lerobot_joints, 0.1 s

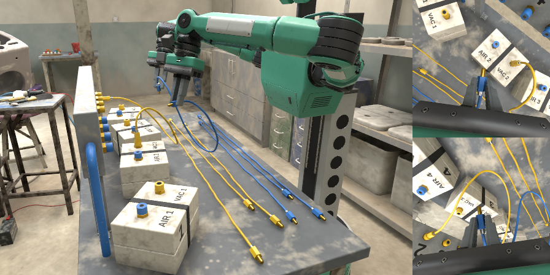R joints 114 36 -102 102 -79 62 3, 626 -76 1030, 30 35 -89, -87 47 -11, 15. L joints 114 43 -99 99 -92 91 -99, 643 252 1051, 30 15 -94, 45 -89 0, 15. Torso joints 533. Base. Camera 853 1073 1270, -32 -88 -36, -94 34 -1
{"right_j1.pos": 113.7, "right_j2.pos": 36.4, "right_j3.pos": -102.4, "right_j4.pos": 102.4, "right_j5.pos": -78.7, "right_j6.pos": 61.6, "right_j7.pos": 2.6, "right_grip.pos": 14, "left_j1.pos": 114.1, "left_j2.pos": 43.4, "left_j3.pos": -99.4, "left_j4.pos": 99.2, "left_j5.pos": -91.5, "left_j6.pos": 91.5, "left_j7.pos": -99.4, "left_grip.pos": 14, "t1.pos": 533.4, "forward.pos": 0.0, "left.pos": 0.0, "turn_left.pos": 0.0}

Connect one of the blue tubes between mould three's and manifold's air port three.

{"right_j1.pos": 110.1, "right_j2.pos": 33.6, "right_j3.pos": -101.0, "right_j4.pos": 98.5, "right_j5.pos": -82.9, "right_j6.pos": 52.9, "right_j7.pos": 7.0, "right_grip.pos": 0, "left_j1.pos": 112.7, "left_j2.pos": 38.7, "left_j3.pos": -98.4, "left_j4.pos": 91.9, "left_j5.pos": -91.3, "left_j6.pos": 88.4, "left_j7.pos": -109.8, "left_grip.pos": 0, "t1.pos": 533.5, "forward.pos": 0.1, "left.pos": 0.0, "turn_left.pos": 0.0}
